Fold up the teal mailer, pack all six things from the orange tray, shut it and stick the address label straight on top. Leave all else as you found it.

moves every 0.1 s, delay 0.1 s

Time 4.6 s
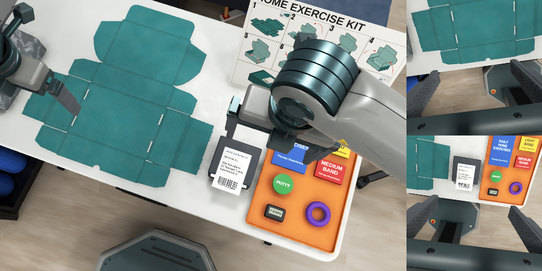C575 R534656288500600500595500468128e601603236 L422681318500600500595500468128e340628299

R465526499500516500460 L513536515493500503500
R450537500500522500460 L518552522489500504500
R445541500500524500460e471499534 L520557525489500504500
R444541499500525500460e467498535 L520558524489500504500
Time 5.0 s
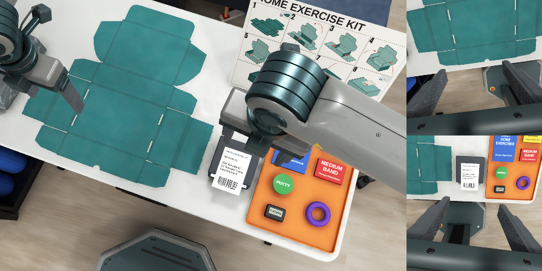C575 R526663288500600500590499455086e596603242 L425690321498600493595500468100e346632304

R444540497500525501460e464500536 L520557523489500504500
R444540497501525501460e461502537 L520557523489500504500
R444540498501525501482e459505537 L521558523489500504500
R445541498501525501500e455507537 L521558524490500504500
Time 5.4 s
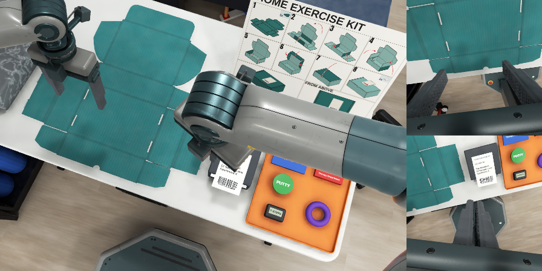C575 R508676288501600500574499432003e584602253 L432709330493597479595500468100e357640312

R444541498500525501500e453508536 L520558524490500504500
R444541498500525501500 L520557523490500504500
R444541498501525501500 L518558520490500504500
R444541499501525501500 L514561515493500503500e547536510
